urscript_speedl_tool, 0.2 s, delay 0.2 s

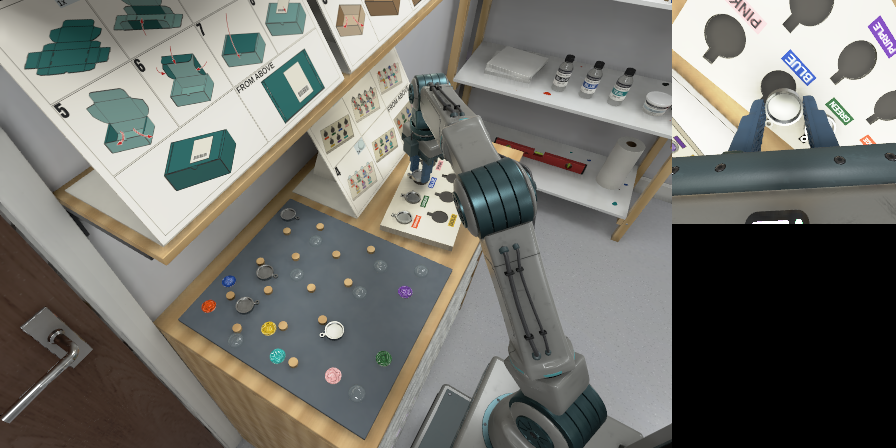R 181 707 770, 3 100 1, 45 0 -89, 36. Base. Camera 763, -3 76 65, 100 4 0

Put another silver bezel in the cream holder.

speedl(in_tool([0.015, -0.007, 0.001, 0.00, 0.00, 0.13]), a=5)
rq_move(194)
set_base([0.000, 0.000, 0.00])
